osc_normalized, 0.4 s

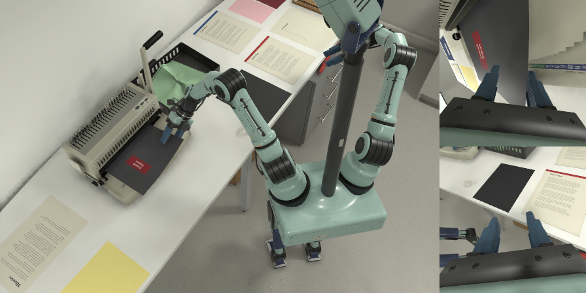R 463 -183 187, 14 81 -57, 98 -18 0, 47. L 246 541 84, -37 58 -72, 18 -72 -67, 47. Camera -841 471 1585, 56 -7 -83, -18 -98 -4

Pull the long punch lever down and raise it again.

[0.000, 0.000, 0.000, 0.000, 0.000, 0.000, -0.01, 0.004, 0.002, 0.006, -0.008, -0.009, 0.000, -0.01]
